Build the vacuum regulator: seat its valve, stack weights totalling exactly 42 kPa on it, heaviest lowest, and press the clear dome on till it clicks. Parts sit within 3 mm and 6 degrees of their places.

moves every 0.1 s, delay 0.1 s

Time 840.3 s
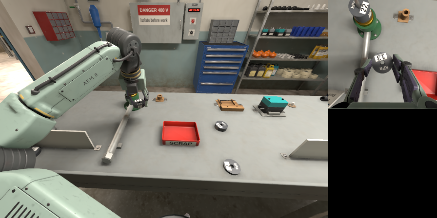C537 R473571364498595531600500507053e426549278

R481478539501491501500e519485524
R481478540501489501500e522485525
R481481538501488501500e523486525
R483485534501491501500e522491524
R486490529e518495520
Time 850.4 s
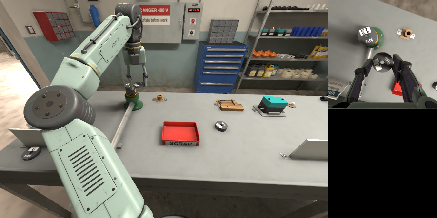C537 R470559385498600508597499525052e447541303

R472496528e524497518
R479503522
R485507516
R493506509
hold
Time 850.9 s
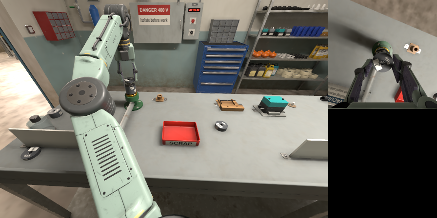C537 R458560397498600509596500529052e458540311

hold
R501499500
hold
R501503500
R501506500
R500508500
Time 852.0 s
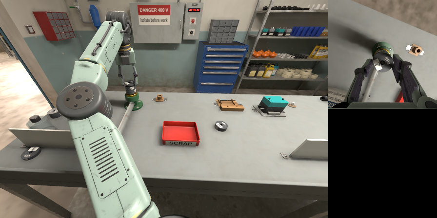C537 R458564397497600509596500529052e455543311

R500502500
hold
hold
R500500500500499500510
hold
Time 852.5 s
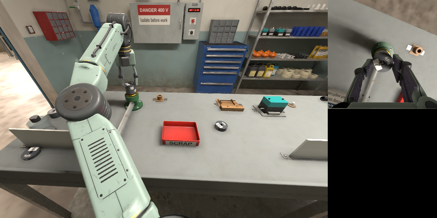C537 R458565398497600509596500529052e454544311

R500500500500500500500
hold
R500498499
R498489497
R493480494
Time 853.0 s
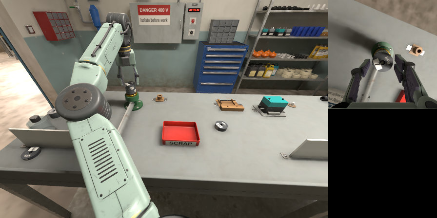C537 R458565397497600509596500529062e454544311

R482481486
R470488479500499500500e483492481
R460495474502494502500
R458498473504488503495
R458501473505487503500
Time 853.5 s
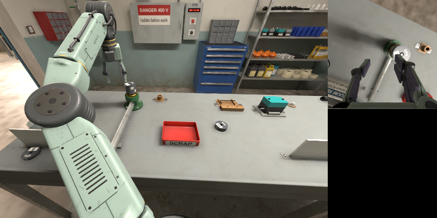C537 R443558387495599511594501535062e448540303

R457502473504488503500e473500464
R455503471504488503500
R456503471503489503500
R456504472503490502500
R456504472503491502500
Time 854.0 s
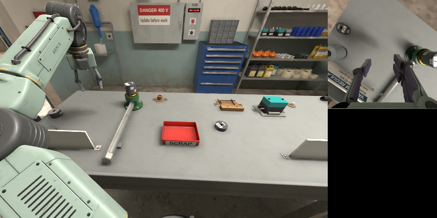C537 R420559373486598517583502555057e433541284

R454504471503491503500
R455504472504490503500
R456505472504488503500
R457506473504487503500
R459506474504487504500
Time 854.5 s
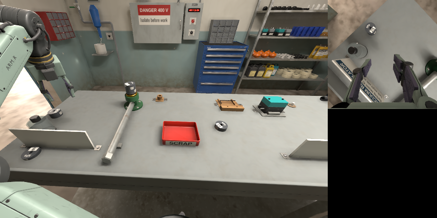C537 R395561357478595520571501571057e424545268

R462507476504488504500e493505475
R464509478503492502500e495505479
R467510480
R474513485
R482514491
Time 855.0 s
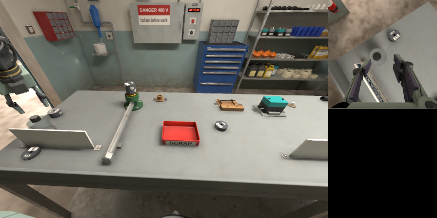C537 R375566345471593522560500580057e421549256

R491510496
R497503499
hold
hold
R499511501
R497521502500500500483
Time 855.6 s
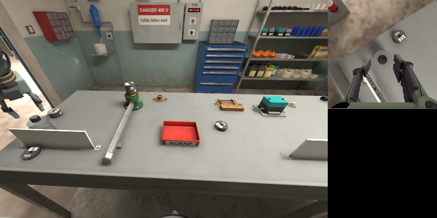C537 R372570344471593522560500580057e419551255

R496523503
R497517502
R499509501
Re500498499
hold
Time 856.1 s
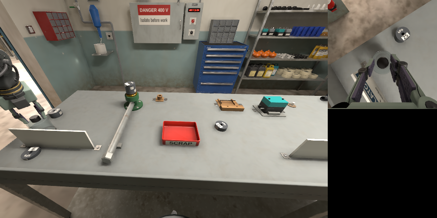C537 R370579345471593522560500580040e418557254

R500500500500500500478
hold
R500500500
hold
hold
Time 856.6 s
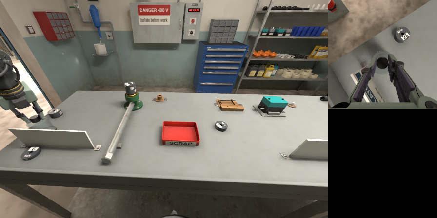C537 R370579345471593522560500580029e418556254

hold
hold
hold
hold
hold
R503488501
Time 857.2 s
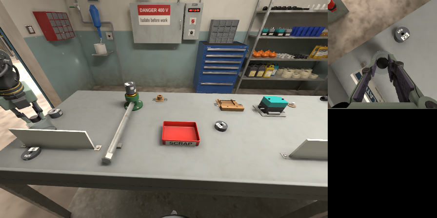C537 R370579345471593522560500580028e418556254

R507476503
R516470510
R525470516
R535471522500504501500e509481516
R540474524500509501500e509483515
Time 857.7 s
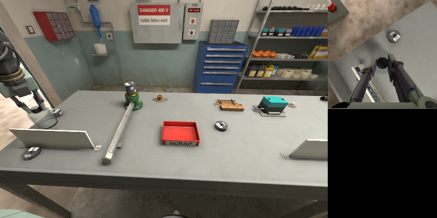C537 R377567349471593522560500580028e420550259

R543476526500513500500e509487517
R545479527500514499500e509489519
R544482527500512499500e509494522
R545483527500510500500
R545483528500510500500
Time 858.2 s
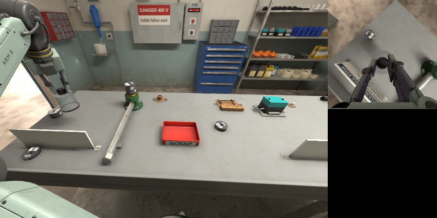C537 R400555363476593527575500566028e425543269

R546482528500510500500
R546483527500510500500
R546483528501510500500
R546483528501510500500
R545484527500512500500
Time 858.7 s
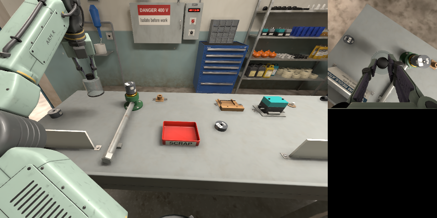C537 R426545377481593531586500550028e434539284

R545485527500515500500
R542488526500515500500
R539491524501510500500
R534494521
R527500516e516496513
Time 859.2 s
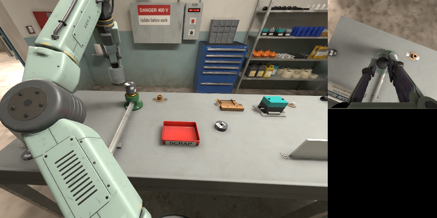C537 R449538391489593534596500529028e447535298

R520506512e509499508
R510506507
hold
hold
R500500499
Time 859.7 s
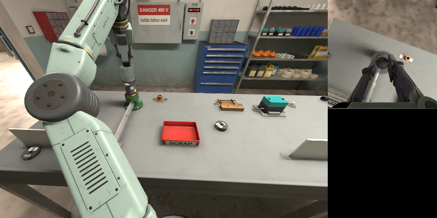C537 R458539397489593535596500529028e452534303

hold
R500501500
R500507500
R500515500
R499524500
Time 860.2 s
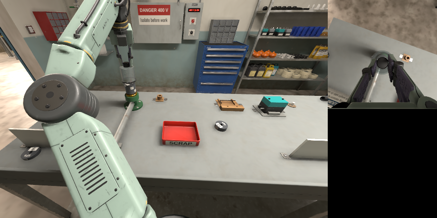C537 R458540397489593535596500529028e451535302

R500529500
R500529500
R500525499499500499500e488511495
R500518499
R500511500
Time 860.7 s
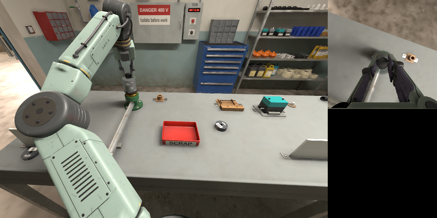C537 R458555397489593535596500529028e443543300

R500510500
R500509500
R499508501
R500509501
R499512502
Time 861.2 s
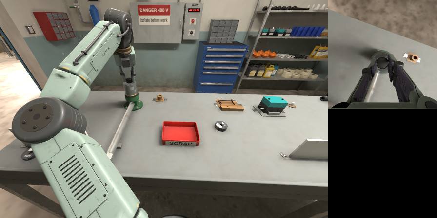C537 R458560397490593535596500529028e441546300

R499515503
hold
R499515502
hold
hold
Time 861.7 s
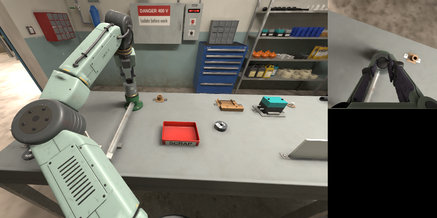C537 R458560397489593536596500529028e440547300

R499510502
R500505501
R500502500
R500499500
hold
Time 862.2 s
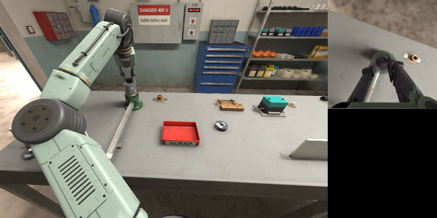C537 R458560397490593535596500529028e441547300

hold
R500499500500500500511
hold
hold
hold
